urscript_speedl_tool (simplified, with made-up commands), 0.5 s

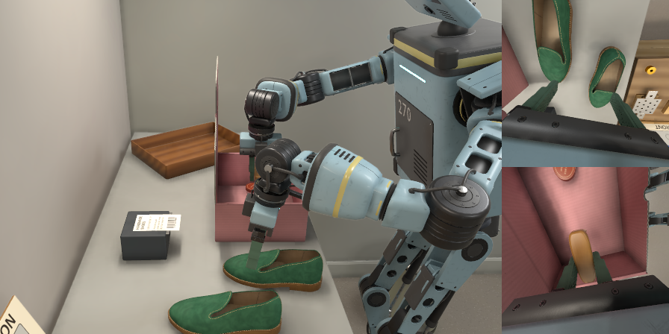R 43 558 1105, 0 100 0, 100 0 1, 28. L 33 555 774, -15 99 6, -19 3 -98, 98. Base. Camera 713, 2 43 90, 100 -4 0

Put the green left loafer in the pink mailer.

right: speedl(in_tool([-0.018, 0.004, -0.002, 0.00, 0.01, -0.06]), a=5)
right: rq_move(220)
left: speedl(in_tool([0.020, 0.115, 0.000, -0.07, 0.06, -0.23]), a=5)
left: rq_move(28)
set_base([0.000, 0.000, 0.000])
